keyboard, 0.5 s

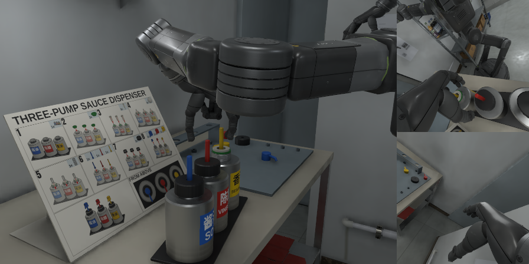R 623 50 1443, 0 100 0, -83 0 56, 96, tips 15 -12 123, 21 106 124, 4 106 125, -13 107 122, -28 104 102. L 26 219 762, 0 100 0, -97 0 -23, 69, tips 15 -5 124, 24 -89 125, 6 -89 125, -10 -40 66, -21 -39 59. Base. Camera 421, 0 27 96, 100 0 0

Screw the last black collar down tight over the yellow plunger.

R> f1 w1 L> d31 f13 w121 q15
